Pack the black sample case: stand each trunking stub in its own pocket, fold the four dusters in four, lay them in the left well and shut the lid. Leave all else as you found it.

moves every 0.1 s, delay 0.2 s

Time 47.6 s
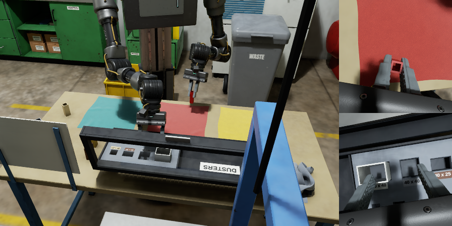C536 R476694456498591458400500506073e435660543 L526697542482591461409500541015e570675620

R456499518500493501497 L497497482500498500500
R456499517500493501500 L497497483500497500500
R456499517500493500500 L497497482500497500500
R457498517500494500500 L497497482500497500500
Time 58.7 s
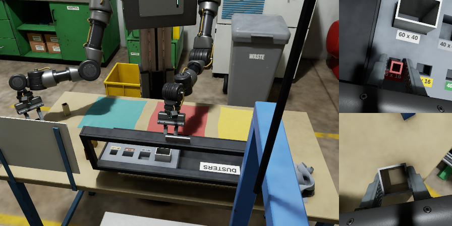C536 R346713505528591469425500434040e404663550 L500707470493591459401500516028e537655563

hold
R500496500 L500497501
R500492500 L501493501
R500486500 L501487500
R501482500 L501482500
R502479500 L500478501
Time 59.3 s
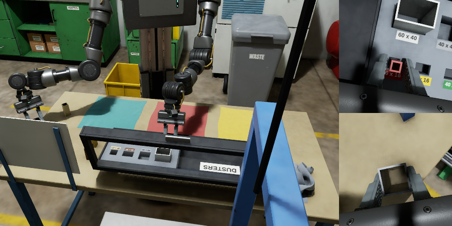C536 R346710505528591469425500434040e404663549 L500705470493591459401500516028e538655563

R504479499500501500500 L502479502500500500503
R512481497500503500500 L506481506499502501500
R522484493500505500500 L512483511498505501500
R532488490500507500500 L518486517497507501500
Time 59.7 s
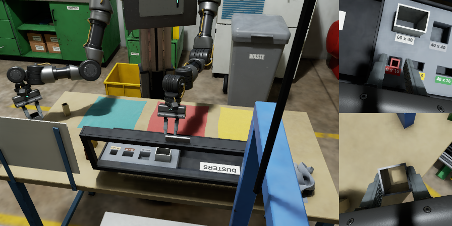C536 R348701504527591468424500436040e406662548 L501696471492590458401499517031e538656564

R536491489500508500500 L521489519496508502500
R525495493 L515494513497506501500e507511515
R510498497 Le508501501
Le509496493
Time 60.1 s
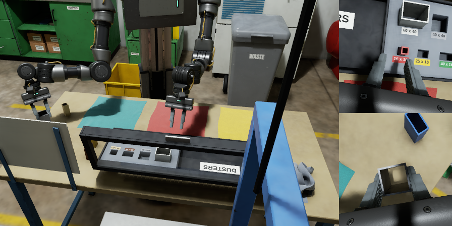C536 R361697500523591466418499443040e418664549 L508691478486588455404499527031e541662572

R500501499500501499500 L499500500500500500503e507497494
R514498495500504500500 L508496508499503501500e503503504
R531494491500507500500 L517492516497507502500e495510516
R528494493500506500500 L516493515497506502500e496507512
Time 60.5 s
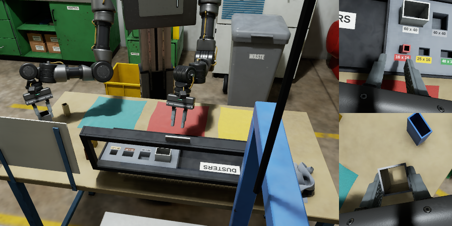C536 R363697499523591465416500445040e420665549 L508691479486588454404499528034e544662571

R513496498 Le505499498
Le513493488
Le515492486
Le517491485
